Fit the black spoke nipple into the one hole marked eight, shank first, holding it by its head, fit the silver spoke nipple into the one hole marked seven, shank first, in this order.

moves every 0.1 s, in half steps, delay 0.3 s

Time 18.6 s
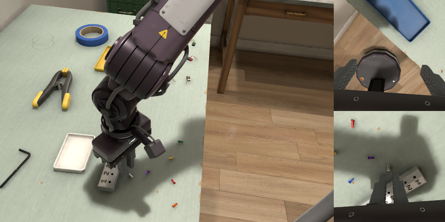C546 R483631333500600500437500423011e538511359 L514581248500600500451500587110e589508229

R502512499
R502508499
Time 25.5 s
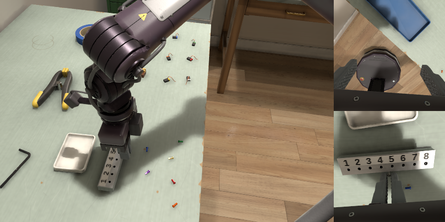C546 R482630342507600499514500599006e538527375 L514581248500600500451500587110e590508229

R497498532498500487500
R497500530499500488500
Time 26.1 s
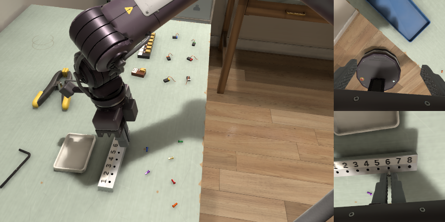C546 R481628349516599498514500599006e536526372 L514581248500600500451500587110e590508229

hold
hold
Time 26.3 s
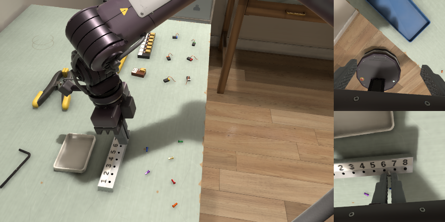C546 R481628351518598497514500599006e535526371 L514581248500600500451500587110e590508229

hold
hold
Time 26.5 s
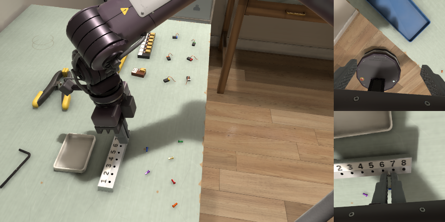C546 R481628351518598498513500599006e535526371 L514581248500600500451500587110e590508229

R504498502500500500504
R502498503
R502498506
R502496506
R502496506
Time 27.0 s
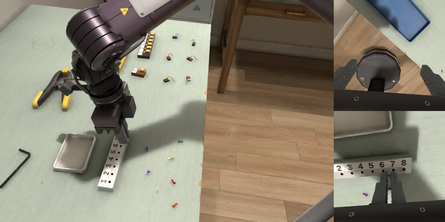C546 R481628351518598498513500599006e535526371 L514581248500600500451500587110e590508229

R502498506
hold
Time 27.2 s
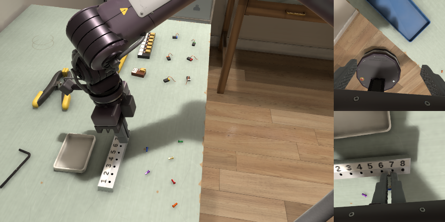C546 R481628352518598498513500599006e535527371 L514581248500600500451500587110e590508229

R504498502502500499500
hold
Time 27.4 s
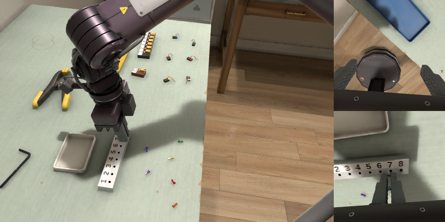C546 R480628353518598498514500599005e536527372 L514581248500600500451500587110e590508229

R504500499
hold
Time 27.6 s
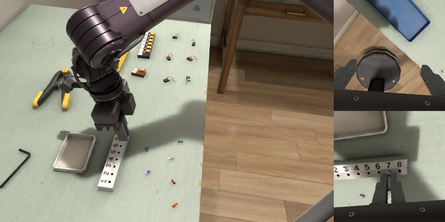C546 R480628353518598497514500599005e536527372 L514581248500600500451500587110e590508229

R504500499
R504500499
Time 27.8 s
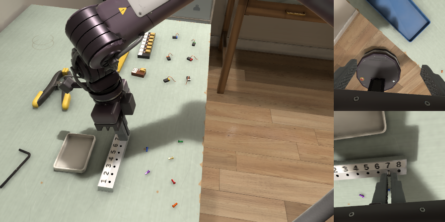C546 R480628353519598498514499599005e535527371 L514581248500600500451500587110e590508229

R504500499
R504502499
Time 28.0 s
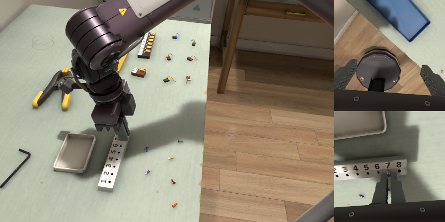C546 R481629353519598498514499599005e535527371 L514581248500600500451500587110e590508229

hold
R503500500
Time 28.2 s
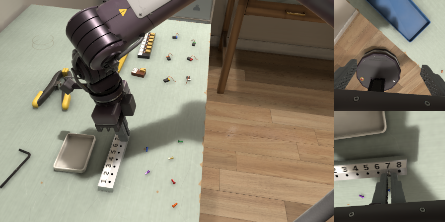C546 R481629353519598498514499599005e535527371 L514581248500600500451500587110e590508229

hold
hold
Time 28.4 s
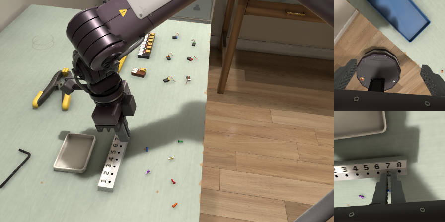C546 R481629353518598498513499599005e535527371 L514581248500600500451500587110e590508229

R504498499
R504500499
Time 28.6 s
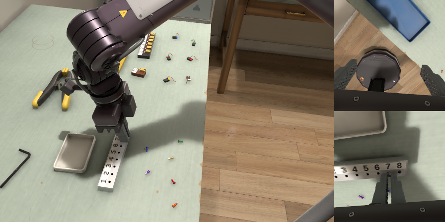C546 R481630353519598498514499599005e535527371 L514581248500600500451500587110e590508229

hold
R503500500
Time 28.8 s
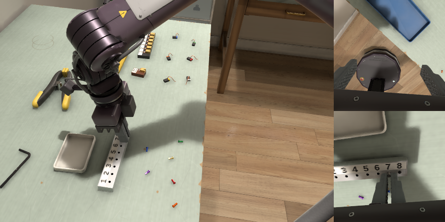C546 R481630353519598498514499599005e535527371 L514581248500600500451500587110e590508229

hold
hold
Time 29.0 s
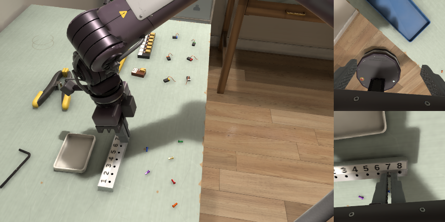C546 R481630353518598498513499599005e535527371 L514581248500600500451500587110e590508229

hold
R503498500501500502510
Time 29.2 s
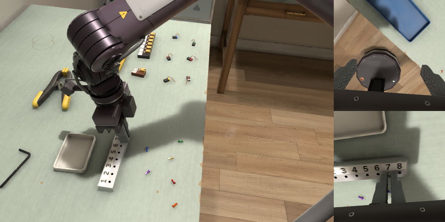C546 R481630353519598498514499599005e535527371 L514581248500600500451500587110e590508229

R503498500501500502504
R503494498
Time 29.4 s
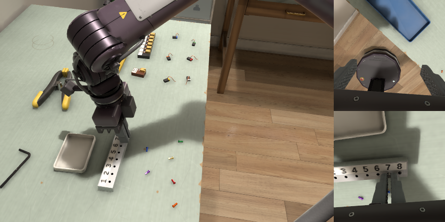C546 R481630353519598498514499599005e535527371 L514581248500600500451500587110e590508229

R502486499
R500470500500500500536
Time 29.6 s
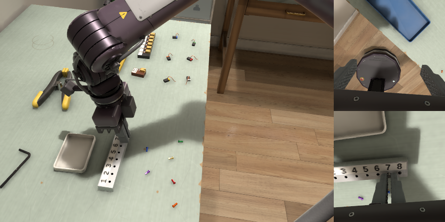C546 R481630353518598498513499599005e535527371 L514581248500600500451500587110e590508229

R497450500
R496434501
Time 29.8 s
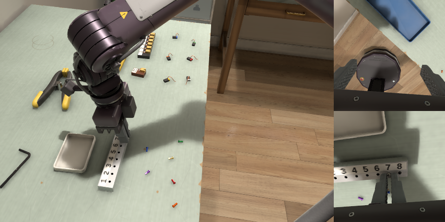C546 R481630353518598499513499599009e535527371 L514581248500600500451500587110e590508229

R496424501
R496426501e503464473
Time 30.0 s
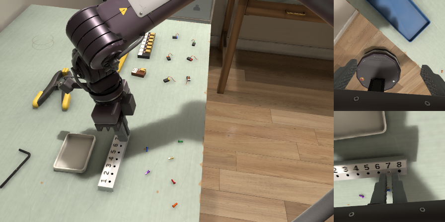C546 R480627353518598498514499599009e536526371 L514581248500600500451500587110e590508229

R496440501e501468472
R497460500e499478476
